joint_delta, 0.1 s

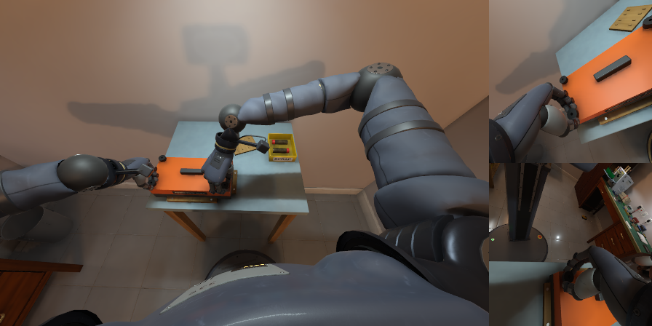R joints 93 27 -106 107 118 -58 -65, 376 -15 86, 5 -7 -100, -67 74 -8, 17, tips 14 31 124, 24 63 125, 6 63 125, -10 41 58, -21 40 53. L joints 97 65 -115 132 49 -60 70, 443 220 86, -9 2 -100, -98 17 9, 17, tips 16 -30 124, 24 -62 125, 6 -63 125, -10 -41 58, -21 -40 52. Torso joints 703. Base. Head -14 55. Camera 120 -17 564, 56 -14 -82, -24 -97 0

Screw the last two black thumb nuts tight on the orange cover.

R554535435571433648731485t503520493i499491497m500490496r500501498l500501499 L538534464462623642199485t500479493i498509497m500509497r500499499l500499499 T498 B500500500
